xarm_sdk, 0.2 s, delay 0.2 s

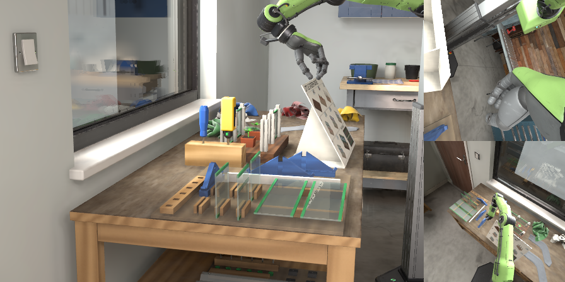R 351 -577 306, 43 24 -87, -39 92 6, 16, tips 15 32 124, 23 62 125, 7 62 125, -10 40 66. Base. Camera 2162 -783 451, -98 -6 -19, -6 100 0
arm.set_servo_cartesian([351.2, -577.5, 306.2, 176.1, 29.6, -158.8])
arm.set_gripper_position(137)
arm.move_thumb(14.7, 31.5, 123.9)
arm.move_index(23.4, 62.1, 125.2)
arm.move_middle(6.7, 62.0, 125.2)
arm.move_ring(-10.3, 40.2, 65.8)
base.move(0.0, 0.0, 0.0)

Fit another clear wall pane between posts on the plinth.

arm.set_servo_cartesian([353.8, -577.0, 305.6, 176.1, 29.5, -158.8])
arm.set_gripper_position(136)
arm.move_thumb(14.8, 31.7, 123.9)
arm.move_index(23.3, 61.7, 125.2)
arm.move_middle(6.7, 62.1, 125.2)
arm.move_ring(-10.3, 40.2, 65.9)
base.move(54.1, -0.8, -1.7)
